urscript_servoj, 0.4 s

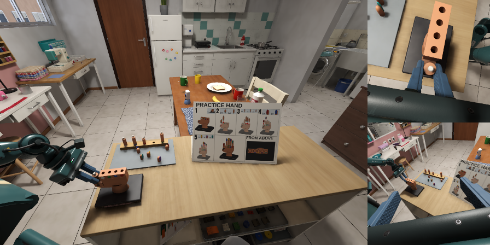R joints 54 68 2 138 -62 68 9, 299 -150 516, 42 84 -35, 90 -43 3, 110. L joints 79 107 -105 112 -63 52 -76, 297 428 116, 24 -47 -85, -89 -45 0, 19. Torso joints 441. Base. Camera 112 27 584, 77 25 -59, 31 -95 0
servoj([0.9456, 1.1838, 0.0329, 2.4117, -1.0854, 1.1785, 0.1548]) # right
rq_move(0) # right
servoj([1.3725, 1.8706, -1.8392, 1.9478, -1.0947, 0.9004, -1.3286]) # left
rq_move(211) # left
set_torso([0.441])
set_base([0.000, 0.000, 0.0000])

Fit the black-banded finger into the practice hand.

servoj([0.9595, 1.1819, 0.0148, 2.4096, -1.0909, 1.1769, 0.1572]) # right
servoj([1.3627, 1.8496, -1.8656, 1.9282, -1.0851, 0.8686, -1.3496]) # left
rq_move(255) # left
